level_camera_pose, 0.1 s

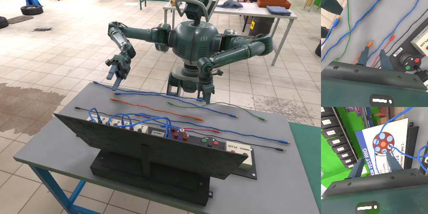R -210 450 689, -25 29 -92, 7 96 28, 64. L 248 614 783, 20 98 4, 19 0 -98, 32. Base. Camera 779, 0 65 76, 100 -1 0
R448612422475529408507596528064 L562653446520598504519500402032 B500500500

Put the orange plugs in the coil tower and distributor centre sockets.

R446614434472540413509592539032 L560654447526597503514500401032
